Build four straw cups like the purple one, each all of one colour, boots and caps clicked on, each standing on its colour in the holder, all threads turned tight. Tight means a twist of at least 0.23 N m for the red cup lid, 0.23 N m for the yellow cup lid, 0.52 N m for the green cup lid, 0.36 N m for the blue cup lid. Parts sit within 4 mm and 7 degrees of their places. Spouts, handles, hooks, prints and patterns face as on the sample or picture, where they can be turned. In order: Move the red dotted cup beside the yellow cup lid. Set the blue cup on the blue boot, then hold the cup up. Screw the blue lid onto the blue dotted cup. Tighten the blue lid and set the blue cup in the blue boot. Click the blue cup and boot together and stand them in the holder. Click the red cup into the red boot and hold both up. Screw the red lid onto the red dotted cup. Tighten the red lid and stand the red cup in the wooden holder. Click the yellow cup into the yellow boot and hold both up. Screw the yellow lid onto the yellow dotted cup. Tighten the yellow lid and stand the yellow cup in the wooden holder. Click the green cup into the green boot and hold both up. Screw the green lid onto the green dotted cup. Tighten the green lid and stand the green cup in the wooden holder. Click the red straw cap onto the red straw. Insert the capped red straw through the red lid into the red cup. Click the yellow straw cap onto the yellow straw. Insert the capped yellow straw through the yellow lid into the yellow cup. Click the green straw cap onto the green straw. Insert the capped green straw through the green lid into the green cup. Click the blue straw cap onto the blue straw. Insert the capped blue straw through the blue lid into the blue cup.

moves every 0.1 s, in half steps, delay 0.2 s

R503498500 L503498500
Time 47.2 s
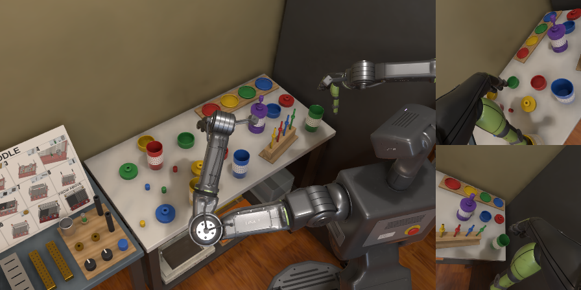C548 R615748529501600500474500597096t515488623i521606624m504606625r487607622l472604602e694682485 L517764490500600500526500404096t515512623i521394624m504394625r487393622l472396602e512760406

hold
Li501500500r500511501l500502501
Li502500500m501500500r500542494l502524507
Lm502500500r502564467l506554496
Li502500500r503552448l507562468
Lr502525456l504538454
Ll502512462
Lr500500495l500500484
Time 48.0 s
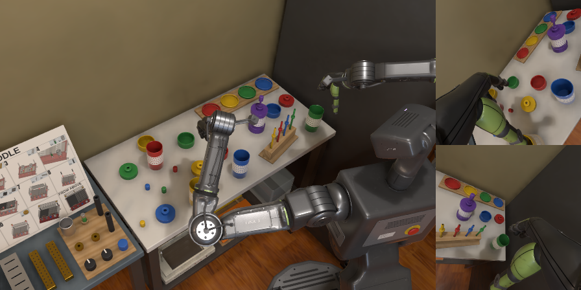C548 R615748529501600500474500597096t515488623i521606624m504606625r487607622l472604602e694682485 L517764490500600500526500404096t515512623i524395624m506394625r490461575l478462577e512760406

Lr500499495l501500494
Ll500500498
Ri501500500r500489501l500498501
Ri502500500m501500500r500458494l502476507
Rm502500500r502436467l506446496
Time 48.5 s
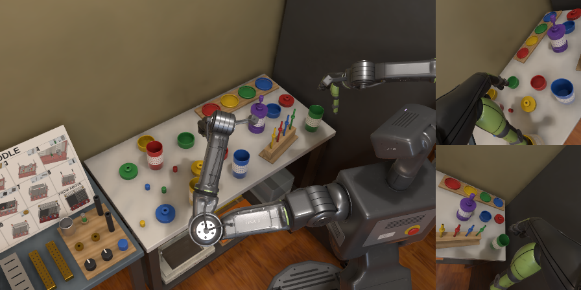C548 R615748529501600500474500597096t515488623i521606624m504606625r487604622l472604603e694682485 L517764490500600500526500404096t515512623i524395624m506394625r490460567l478461560e512760406

Rm502500500r503448447l507438468
Ri501500500r502476456l504462454
Rl502488462
Rl500500484
Rr500501495l501500494
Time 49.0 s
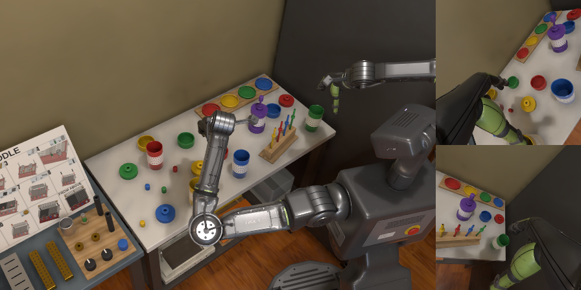C548 R615748529501600500474500597096t515488623i523605624m506606625r490539572l478538570e694682485 L517764490500600500526500404096t515512623i524395624m506394625r490460566l478461560e512760406

R501494499r500500498 L501492499
R501480499r500500498e497482500 L501478499e500484500
R504462498r500500498e499464499 L503460500e500466500
R504448498r500500498e500456500 L503448500e500452500
R503448500e500458500 L503446500e500450500
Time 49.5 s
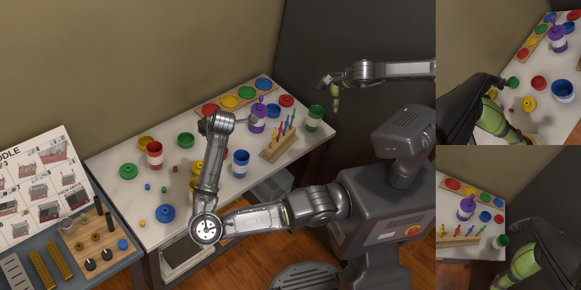C548 R615745529501600500474500597096t515488623i524605624m506606625r490540568l479539559e694678485 L517761489500600500526500404096t515512623i524395624m506394625r490460566l478461560e512755406

R503454500e497458500 L503452500e500456500
R503460500e496458499 L503458500e500462500
R501462499e497458500 L504462498e500468500
R503468497e496458502 L503468497e501476501
Re496474502
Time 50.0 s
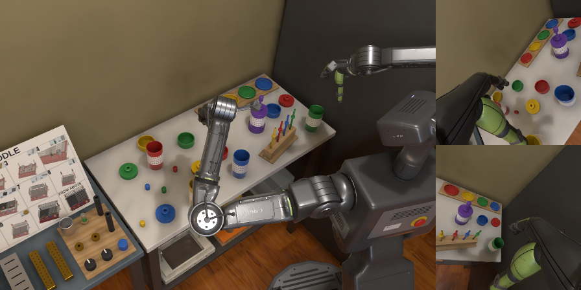C548 R615732529501600500474500597096t515488623i524605624m506606625r490540566l479539559e694667485 L517748490500600500526500404096t515512623i524395624m506394625r490460566l478461560e512743406

L503496500
hold
hold
hold
hold
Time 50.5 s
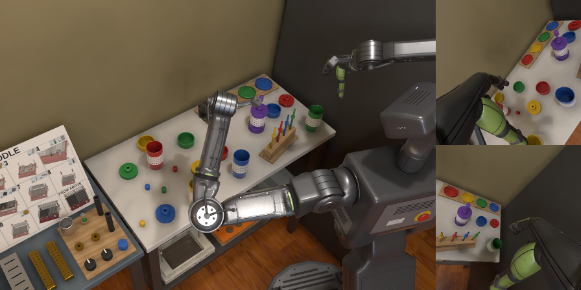C548 R615730529501600500474500597096t515488623i524605624m506606625r490540566l479539559e694663485 L517746490500600500526500404096t515512623i524395624m506394625r490460566l478461560e512741406

B503507506
B507519516
B511531527
B514540535
B517546539
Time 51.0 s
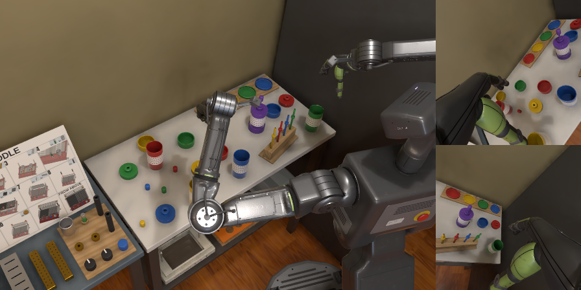C548 R609729528500600500471500596096t515488623i524605624m506606625r490540566l479539559e684663488 L512745486499600500529500404096t515512623i524395624m506394625r490460566l478461560e505742401

B517548540
B515543536
B512535530
B509524521
B504511510
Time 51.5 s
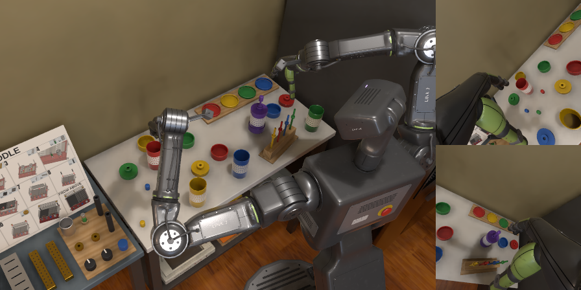C548 R566730523502600500458501591096t515488623i524605624m506606625r490540566l479539559e651663494 L476747468501600500542499409096t515512623i524395624m506394625r490460566l478461560e485741383

hold
hold
hold
hold
hold
